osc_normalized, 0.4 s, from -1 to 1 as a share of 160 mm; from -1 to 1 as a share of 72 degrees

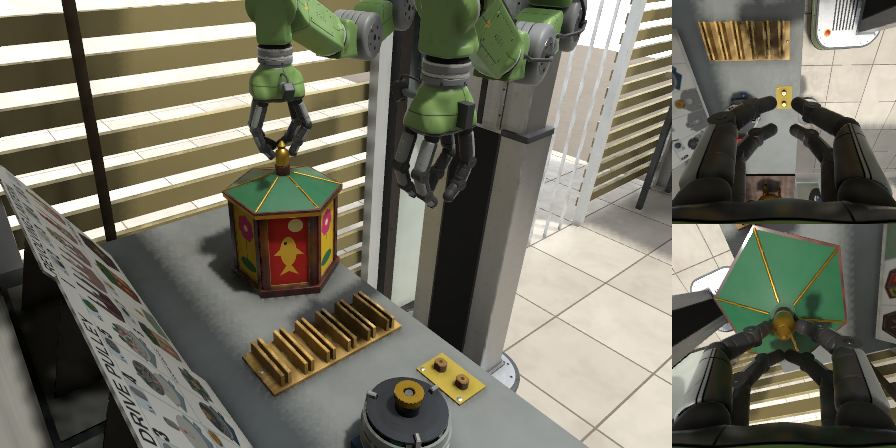R 481 -40 257, 0 0 -100, 95 -31 0, 24, tips 18 -20 147, 18 20 147, -18 7 143, -18 -7 143. L 455 302 293, 0 0 -100, -100 7 0, 15, tips 18 15 146, 18 -16 146, -18 -15 147, -18 15 146. Base. Camera 974 721 610, -55 -67 -50, -77 63 1

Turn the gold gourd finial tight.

[0.040, -0.002, 0.002, -0.001, -0.004, 0.271, 0.41, -0.002, -0.054, 0.002, 0.000, 0.053, 0.002, 0.000, 0.087, 0.015, 0.000, -0.087, 0.015, 0.000, 0.000, 0.000, 0.000, 0.000, 0.000, 0.77, 0.000, 0.000, 0.000, 0.000, 0.000, 0.000, 0.000, 0.000, 0.000, 0.000, 0.000, 0.000, 0.000, 0.000, 0.000]
